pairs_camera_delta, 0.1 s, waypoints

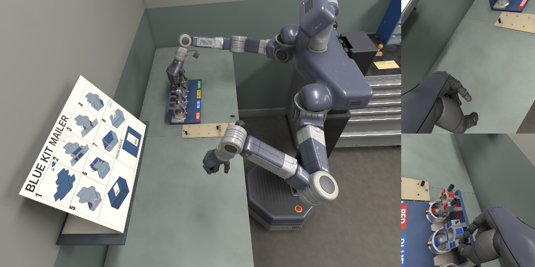R -127 -283 1442, 9 64 77, -65 62 -44, 6, tips 16 31 125, 16 60 127, 7 45 72, -10 41 65, -21 40 57. L 78 137 963, 32 69 65, 84 11 -53, 12, tips 15 -27 124, 15 -65 125, 7 -43 74, -10 -40 66, -22 -39 60. Base. Camera 1074, -9 -63 -77

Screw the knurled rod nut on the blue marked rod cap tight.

R: position x=+0 y=+0 z=+0 rotation rx=-0.4 ry=-0.3 rz=+0.3 grip=+1 thumb thumb_x=-8 thumb_y=+0 thumb_z=+0 index index_x=+7 index_y=+0 index_z=+0 middle middle_x=+0 middle_y=+0 middle_z=+0 ring ring_x=+0 ring_y=+0 ring_z=+0 little little_x=+0 little_y=+0 little_z=+0 | L: position x=+0 y=+1 z=+0 rotation rx=-0.1 ry=+0.2 rz=+0.4 grip=+1 thumb thumb_x=+0 thumb_y=+0 thumb_z=+0 index index_x=-1 index_y=+0 index_z=+0 middle middle_x=+0 middle_y=+0 middle_z=+0 ring ring_x=+0 ring_y=+0 ring_z=+0 little little_x=+0 little_y=+0 little_z=+0
